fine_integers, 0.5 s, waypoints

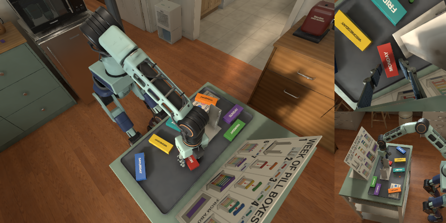R 612 -116 32, 0 0 -100, 34 94 0, 60. Camera 751 -319 717, -44 37 -82, 73 68 -9
61155,-11627,3247,5386,30944,-68,5999

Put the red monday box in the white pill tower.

61163,-11649,3259,5255,30969,-66,2799
